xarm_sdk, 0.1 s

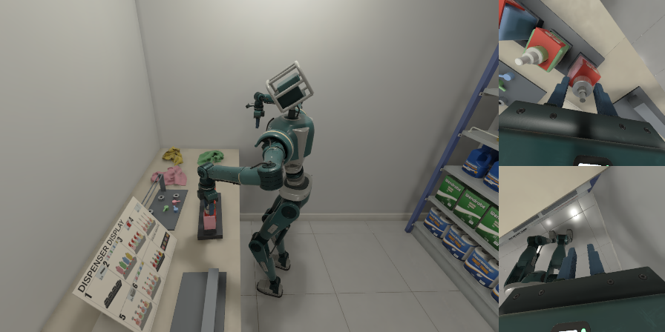R 333 -333 282, 0 0 -100, 18 -98 0, 22. L 261 484 159, 0 0 -100, -82 57 0, 46. Base. Camera -207 1205 883, 31 -81 -50, -93 -38 4
right.set_servo_cartesian([332.6, -333.0, 281.7, -179.9, -0.3, 10.3])
right.set_gripper_position(167)
left.set_servo_cartesian([260.7, 484.1, 158.6, -180.0, 0.0, -125.0])
left.set_gripper_position(358)
base.move(0.0, 0.0, 0.0)

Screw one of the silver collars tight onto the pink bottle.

right.set_servo_cartesian([332.5, -332.9, 281.4, -179.9, -0.3, 10.3])
left.set_servo_cartesian([261.0, 484.0, 158.6, -180.0, 0.0, -101.0])
base.move(0.0, -0.1, 0.0)
